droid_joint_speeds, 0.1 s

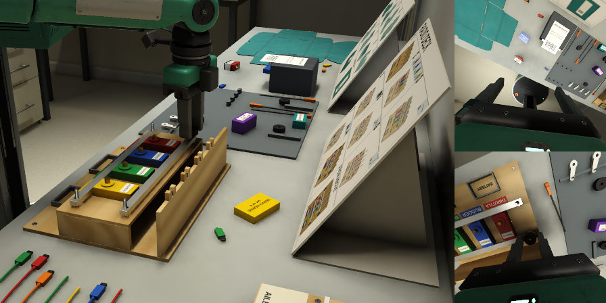R joints 112 80 -119 114 -90 81 -122, 475 -459 77, 1 0 -100, 42 91 1, 32. L joints 117 31 -95 95 -66 97 -115, 563 110 319, 0 0 -100, 0 -100 0, 110. Torso joints 558. Base. Camera 526 -1298 431, 2 90 -43, 100 0 3

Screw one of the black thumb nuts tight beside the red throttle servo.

[-0.12, 0.02, 0.14, 0.03, -0.05, 0.02, -1.83, 0.72, 0.00, 0.00, 0.00, 0.00, 0.00, 0.00, 0.00, 0.00, 0.000, 0.000, 0.000, 0.00]
